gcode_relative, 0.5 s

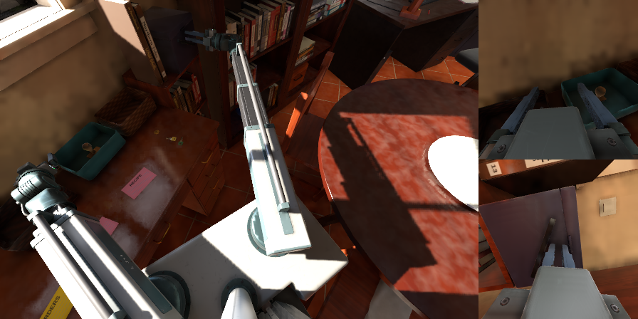R 950 -330 268, 78 62 1, 16 -22 96, 13. L 640 390 167, 85 31 -42, 35 -94 0, 80. Camera 19 -36 713, 43 -27 -86, -53 -85 0

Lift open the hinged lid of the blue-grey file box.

T1 G91 G1 X9.9 Y6.8 Z0.3 A0.2 B0.0 C0.1 S41.0
T2 G91 G1 X-0.3 Y-0.5 Z-0.4
